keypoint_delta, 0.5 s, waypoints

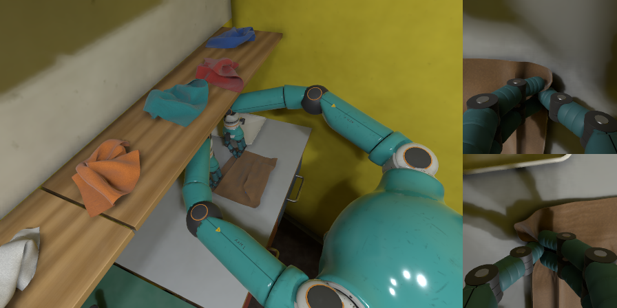R -43 820 812, 4 100 -3, 87 -5 -49, 0, tips 0 -5 147, 12 6 148, -12 7 148. L -135 820 659, 4 100 -2, -87 5 49, 0, tips 0 7 147, 12 -4 147, -12 -5 148. Base. Camera 1659, -5 71 70, 100 7 0

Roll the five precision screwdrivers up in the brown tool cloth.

R502502499501500500501500500t500510496i500492497m500492497 L502502500500500499500500499t500489496i500507497m500510496
